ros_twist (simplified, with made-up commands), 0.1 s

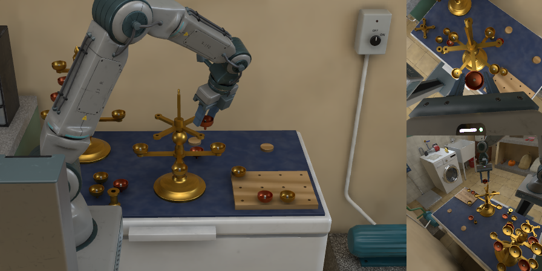R 370 -341 279, 29 29 -91, 69 -72 -1, 42. Base. Camera -1047 -278 1019, 87 -4 -49, -4 -100 1

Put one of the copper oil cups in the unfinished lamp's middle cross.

twist: {linear: {x: 0.029, y: 0.032, z: -0.065}, angular: {x: 0.00, y: 0.00, z: 0.00}}
gripper: {position: 0.032}
cmd_vel: {linear: {x: 0.000, y: 0.000}, angular: {z: 0.00}}
